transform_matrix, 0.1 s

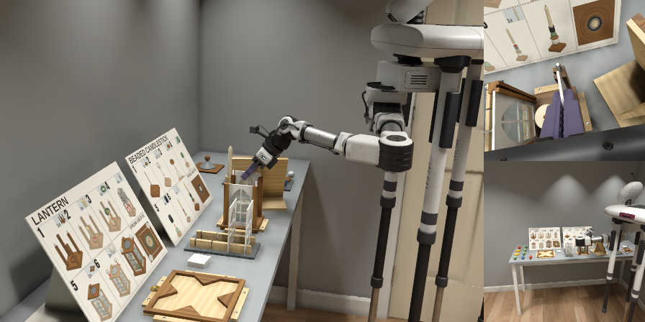R 703 13 157, 60 -21 -77, -33 -94 0, 2. Base. Camera 923 1584 672, -13 -95 -28, -99 12 3
matrix: 0.725 -0.334 0.602 0.703 -0.259 -0.942 -0.212 0.013 0.638 -0.002 -0.770 0.157; gripper: 0.002
base: 0.000 0.000 0.000

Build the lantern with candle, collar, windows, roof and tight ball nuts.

matrix: 0.727 -0.333 0.601 0.703 -0.259 -0.943 -0.210 0.013 0.636 -0.003 -0.772 0.143; gripper: 0.000
